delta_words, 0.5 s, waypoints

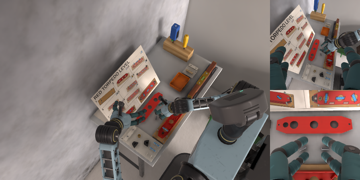R 104 1344 602, -41 86 30, 61 0 79, 27, tips 19 -21 131, 19 22 131, -19 21 131, -19 -21 131. L -57 1024 456, 32 63 70, 93 -9 -35, 112, tips 19 66 131, 19 -66 131, -19 -66 131, -19 66 131. Base. Camera 2204, -3 88 48, 100 3 0

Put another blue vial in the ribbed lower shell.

R left 39 up 3 near 177 tipnear 1 ccw 1 tipright 2 close 1t500500500i500500500m500500500r500500500 L left 1 near 1 B500500500
